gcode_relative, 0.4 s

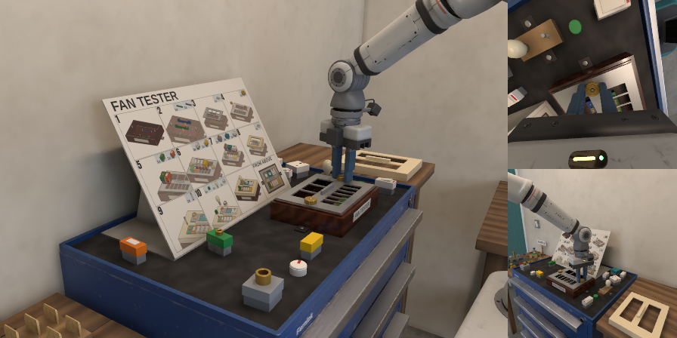R 497 -71 62, 0 0 -100, -97 23 0, 23. Camera 48 828 389, 59 -75 -30, -78 -62 1

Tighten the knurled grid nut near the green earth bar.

G91 G1 X-0.6 Y0.1 Z-0.1 A0.0 B0.0 C-47.8 S13.5
